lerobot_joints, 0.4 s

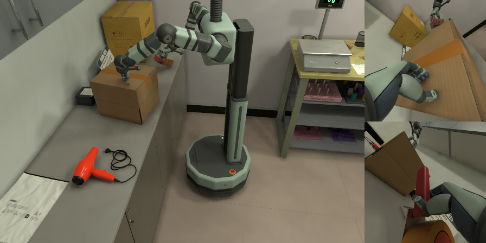R joints 125 86 -14 106 -49 -21 -111, 389 -349 937, 55 35 -76, 62 45 65, 0, tips 37 37 98, 15 52 105, 4 37 101, -9 40 99. L joints 122 11 7 72 -36 -42 -62, 573 115 1066, 0 -1 -100, -14 99 -1, 38, tips 14 -15 104, 18 -65 105, 4 -66 105, -10 -66 102. Torso joints 825. Base. Camera 350 1501 1895, -4 -76 -64, -99 9 -4
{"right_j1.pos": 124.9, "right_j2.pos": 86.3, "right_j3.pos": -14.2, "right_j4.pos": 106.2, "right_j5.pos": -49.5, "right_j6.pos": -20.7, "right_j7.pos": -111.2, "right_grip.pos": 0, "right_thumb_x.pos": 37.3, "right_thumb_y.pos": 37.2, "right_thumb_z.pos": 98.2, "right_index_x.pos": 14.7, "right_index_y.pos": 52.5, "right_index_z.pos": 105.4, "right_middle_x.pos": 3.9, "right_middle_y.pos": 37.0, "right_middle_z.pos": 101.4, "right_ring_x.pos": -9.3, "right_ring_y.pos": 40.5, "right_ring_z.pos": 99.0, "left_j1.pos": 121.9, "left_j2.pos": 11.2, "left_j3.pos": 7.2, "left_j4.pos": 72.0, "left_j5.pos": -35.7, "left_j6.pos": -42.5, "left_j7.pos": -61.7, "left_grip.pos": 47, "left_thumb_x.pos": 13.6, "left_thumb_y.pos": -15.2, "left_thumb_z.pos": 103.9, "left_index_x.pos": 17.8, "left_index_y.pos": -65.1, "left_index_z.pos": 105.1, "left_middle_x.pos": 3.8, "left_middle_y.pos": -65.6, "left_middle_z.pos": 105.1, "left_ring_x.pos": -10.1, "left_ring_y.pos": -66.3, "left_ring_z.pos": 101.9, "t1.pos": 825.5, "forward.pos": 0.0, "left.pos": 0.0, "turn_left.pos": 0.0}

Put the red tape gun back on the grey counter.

{"right_j1.pos": 122.4, "right_j2.pos": 75.2, "right_j3.pos": -14.5, "right_j4.pos": 100.4, "right_j5.pos": -40.3, "right_j6.pos": -16.7, "right_j7.pos": -108.1, "right_grip.pos": 0, "right_thumb_x.pos": 22.5, "right_thumb_y.pos": 72.8, "right_thumb_z.pos": 72.6, "right_index_x.pos": 15.7, "right_index_y.pos": 18.6, "right_index_z.pos": 87.4, "right_middle_x.pos": 4.6, "right_middle_y.pos": 29.8, "right_middle_z.pos": 96.9, "right_ring_x.pos": -9.3, "right_ring_y.pos": 40.4, "right_ring_z.pos": 98.9, "left_j1.pos": 120.9, "left_j2.pos": 11.2, "left_j3.pos": 7.0, "left_j4.pos": 71.8, "left_j5.pos": -35.4, "left_j6.pos": -42.4, "left_j7.pos": -61.9, "left_grip.pos": 43, "left_thumb_x.pos": 12.6, "left_thumb_y.pos": -17.2, "left_thumb_z.pos": 104.9, "left_index_x.pos": 17.7, "left_index_y.pos": -66.8, "left_index_z.pos": 105.1, "left_middle_x.pos": 3.7, "left_middle_y.pos": -62.6, "left_middle_z.pos": 105.2, "left_ring_x.pos": -10.2, "left_ring_y.pos": -66.7, "left_ring_z.pos": 101.9, "t1.pos": 824.8, "forward.pos": 0.0, "left.pos": 0.1, "turn_left.pos": 0.0}
